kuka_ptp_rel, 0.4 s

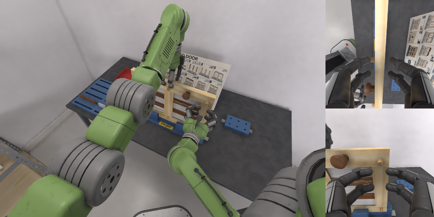R joints -28 -64 71 90 81 78 -34, 472 -244 1007, 80 -58 -14, -59 -81 0, 24, tips 18 -20 131, 18 20 130, -18 20 130, -18 -20 131. L joints -31 73 11 27 122 144 -62, 621 -128 1066, 0 1 -100, 81 -58 0, 39, tips 18 28 146, 18 -27 147, -18 -27 147, -18 27 147. Torso joints 687. Base. Head -9 52. Camera 108 -13 1527, 61 -9 -78, -15 -99 0

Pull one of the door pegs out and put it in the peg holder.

R: PTP_REL {A1 5.63, A2 2.37, A3 0.01, A4 -1.80, A5 4.04, A6 -6.50, A7 0.09}
R: GRIP(23.8)
L: PTP_REL {A1 0.00, A2 -1.67, A3 0.77, A4 0.90, A5 -0.01, A6 -0.02, A7 0.01}
L: GRIP(39.8)
